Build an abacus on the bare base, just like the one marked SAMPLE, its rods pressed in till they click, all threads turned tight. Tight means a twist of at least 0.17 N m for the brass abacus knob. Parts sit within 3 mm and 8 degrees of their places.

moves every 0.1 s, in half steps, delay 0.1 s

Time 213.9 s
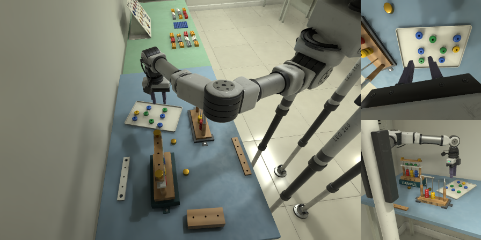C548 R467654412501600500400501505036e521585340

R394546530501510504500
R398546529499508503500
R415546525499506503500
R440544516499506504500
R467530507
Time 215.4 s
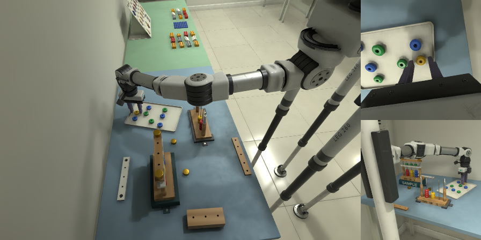C548 R437677421500600500401500515036e511601371

R498500501
R500500500500500500485
hold
R500500500
hold
hold
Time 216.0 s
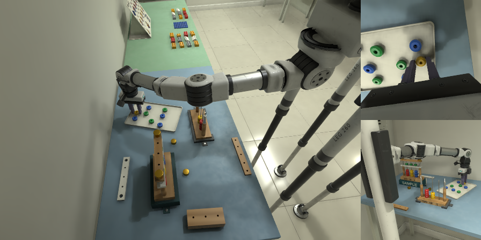C548 R437678421500600500401500515023e511602371

hold
R500500500500500500496
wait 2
R506470498500498500500
R515442495
R542426488500494500500
R573434479500492500500
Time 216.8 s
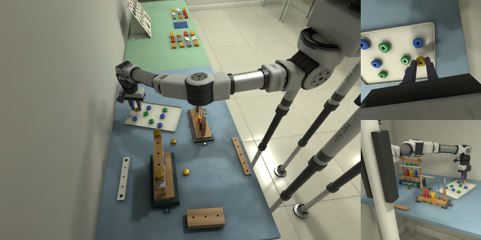C548 R439670420500600500401499514024e511598368

R592444473499492498500
R600452470499492498500
R602456471501490497500
R604458471501490497500e537474422
R604458471499490496500
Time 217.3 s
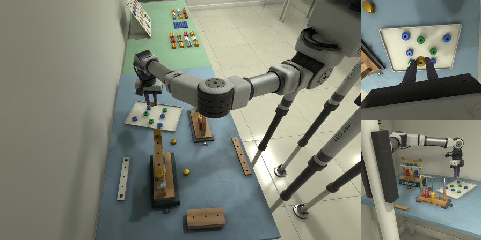C548 R463657413498600501400498505024e519587345

R604458471499490496500
R602458471499490498500
R602458471499490498500
R602458471499490498500
R604460471501490497500
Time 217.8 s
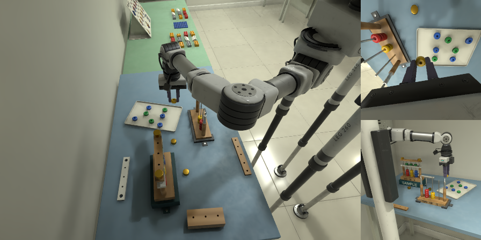C548 R490646406499600500400499497024e530579328

R604460471501490497500
R600462472499492498500
R585476477499492498500
R564494482
R535502490
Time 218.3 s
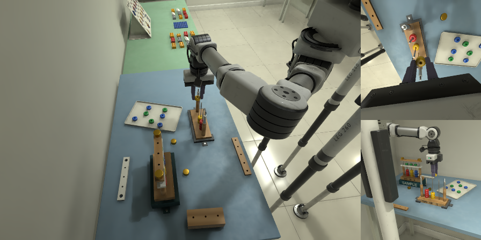C548 R514637400499600500401499489024e544571315

R513502495499498498500
hold
hold
R498512501
R497526499
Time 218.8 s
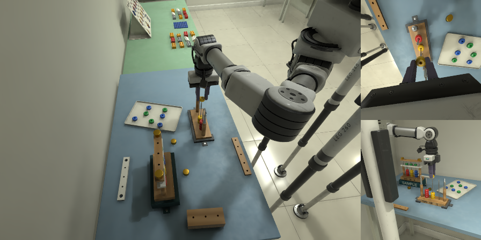C548 R517638399500600500401500488024e546571314

R497542499
R500554500
R500570500
R500580500
R500570500
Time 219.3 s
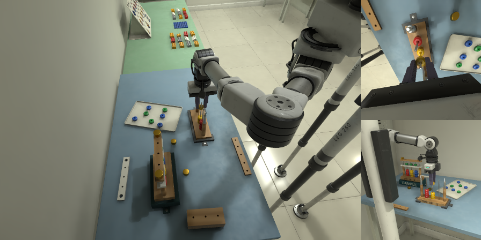C548 R517652399500600500401500488024e544576314

R500552500500500500510
R500528500
hold
hold
R500500500
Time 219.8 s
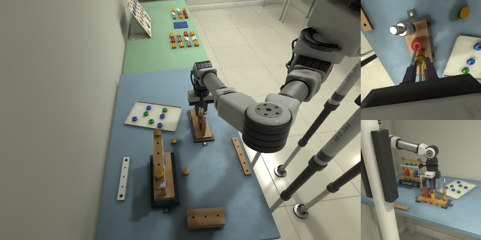C548 R517661399500600500401500488028e542582314

hold
hold
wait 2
R500468500
R500432500
R501404497e519458494
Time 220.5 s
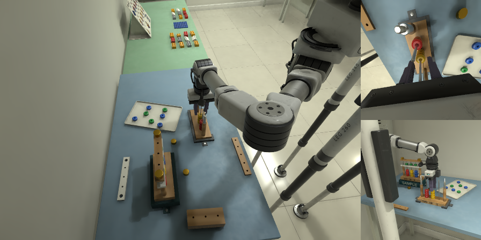C548 R517657399500600500401500488034e542581314

R498398501
R477414508
R451444517
R426492525500502500500
R411532530
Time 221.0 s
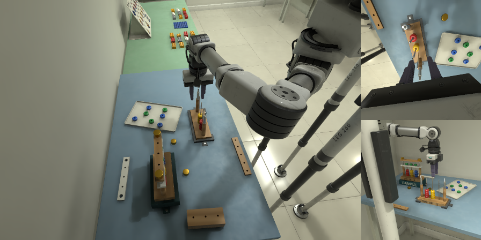C548 R510637401500600500401500488034e543571316

R407558532
R409566531
R408568529
R410568528
R412572528
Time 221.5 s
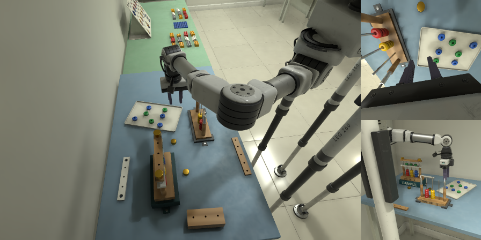C548 R486652408500600500401500489034e530579328

R420576527503500501500
R439574521
R462564513
R483540506
hold
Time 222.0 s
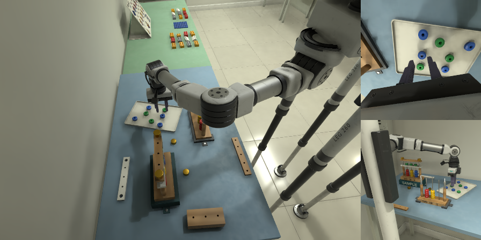C548 R471669413501600501401501489034e521591340

hold
hold
R497520499
R497538499
R500544500
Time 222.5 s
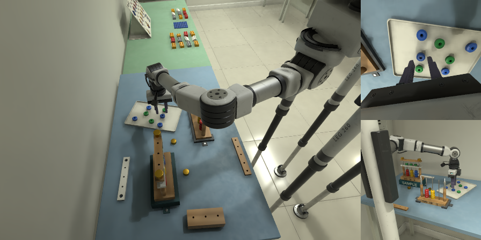C548 R471672413500600501401500489034e521592340

R500534500
R500518500
R500506500
hold
R500500500500500500487
hold
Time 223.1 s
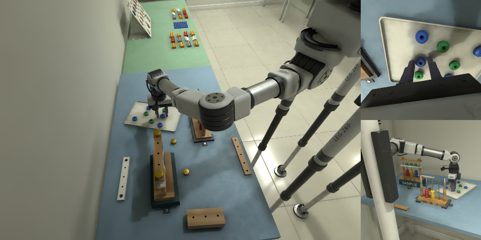C548 R471678413500600501401500489034e520596341

R500500500
hold
hold
hold
R500500500500500500496
hold
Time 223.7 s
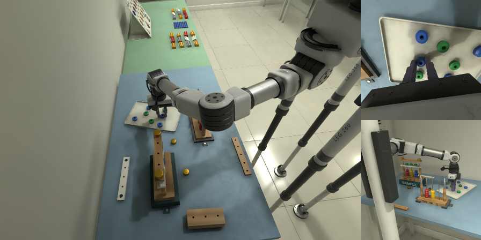C548 R471678413500600501401500489024e520596341

hold
R502472499
R504442501
R516418499
R530410496
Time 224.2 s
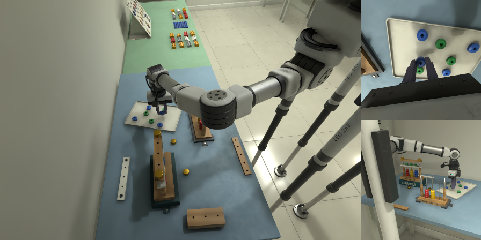C548 R471670413500600501401500489024e521593340

R549412494
R563420493
R575432491e528460465
R583440491497500499500e530464464
R592448490e532468464
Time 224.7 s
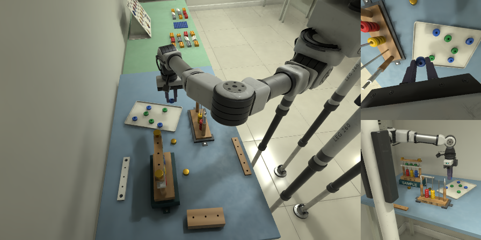C548 R486650412499600501401499489024e526580332

R594452491
R594454489
R592460490
R578476493
R559492495
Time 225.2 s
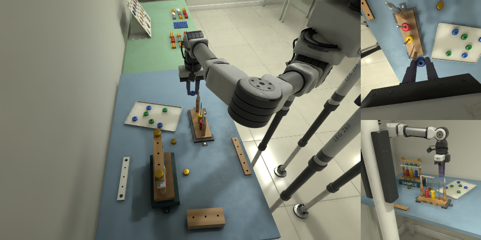C548 R510638409499600500401499489024e535572324

R532500495
hold
hold
hold
R501514502
